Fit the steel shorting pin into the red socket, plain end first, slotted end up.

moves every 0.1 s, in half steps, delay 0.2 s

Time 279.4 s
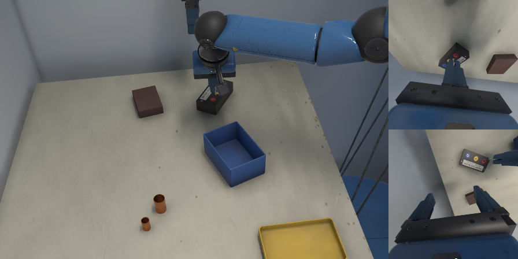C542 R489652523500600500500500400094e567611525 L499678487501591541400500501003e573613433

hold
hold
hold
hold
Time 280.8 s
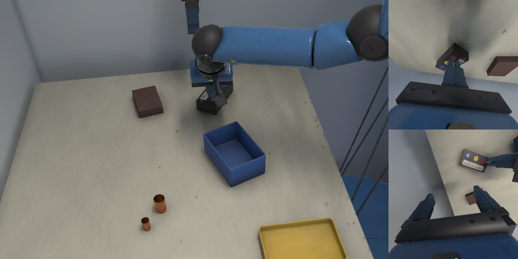C542 R489652523500600500500500400094e567611525 L498683488501589545400501500003e571611433

L500506500
L500508500
L500506500
L502506500
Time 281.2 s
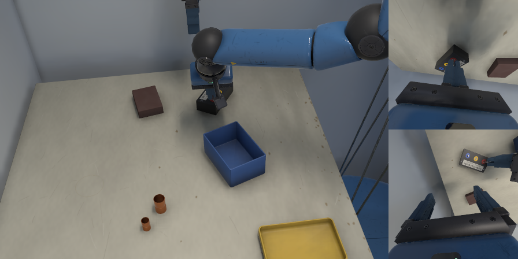C542 R489652523500600500500500400094e567611525 L498684488501589545400501500003e570611434

L502508500
L500510500
L500510500
L500508500
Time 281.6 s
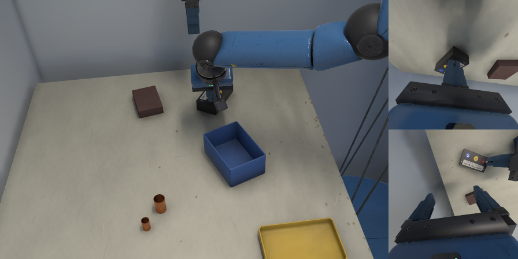C542 R489652523500600500500500400094e567611525 L498686488501589545400501500003e570611434

L500508500
L500508500
hold
hold
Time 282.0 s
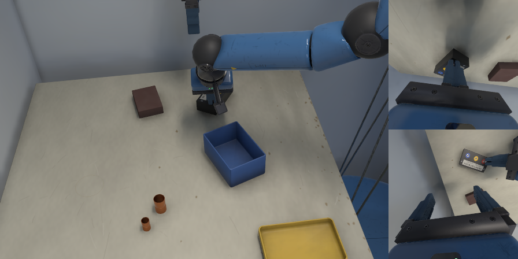C542 R489652523500600500500500400094e567611525 L498688488501589545400501500003e569610434

hold
L500504498500500500517
hold
hold
hold
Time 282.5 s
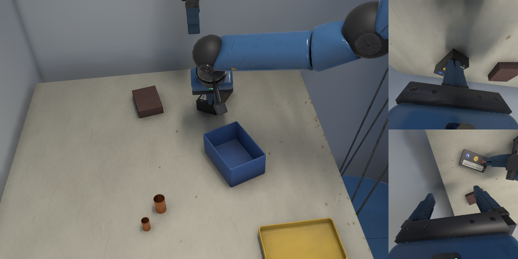C542 R489652523500600500500500400094e567611525 L498688488501589546400500500003e569610434

L500504500
hold
L502496500
L502488500
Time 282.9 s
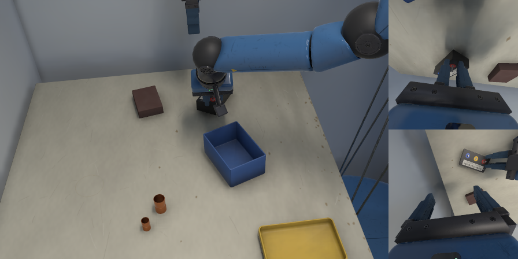C542 R489652523500600500500500400094e567611525 L498689488501589545400501500020e568610434

L502478500500500500540
L500462498
L500448492
L499436486
